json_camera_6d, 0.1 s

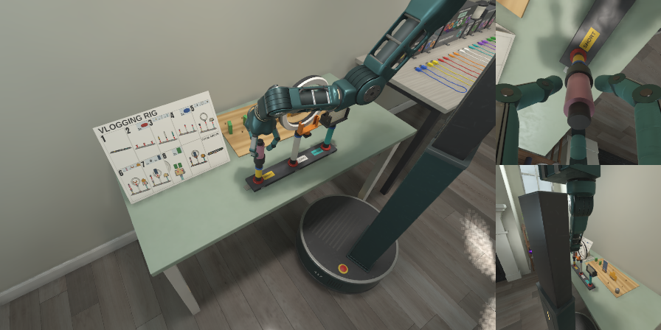R 41 -60 913, 1 65 76, 56 62 -54, 44, tips 0 -30 152, 26 15 153, -27 15 153. Base. Camera 846, 0 -65 -76
{"arm": {"position": [0.041, -0.060, 0.913], "rotation": [0.825, -0.432, 0.364, 0.565, 0.624, -0.540], "gripper": 0.044, "thumb": [0.000, -0.030, 0.152], "index": [0.026, 0.015, 0.153], "middle": [-0.027, 0.015, 0.153]}, "base": [0.000, 0.000, 0.000]}

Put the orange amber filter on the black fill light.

{"arm": {"position": [0.041, -0.070, 0.901], "rotation": [0.825, -0.432, 0.364, 0.565, 0.624, -0.540], "gripper": 0.044, "thumb": [0.000, -0.030, 0.152], "index": [0.027, 0.016, 0.153], "middle": [-0.027, 0.015, 0.153]}, "base": [0.000, 0.000, 0.000]}
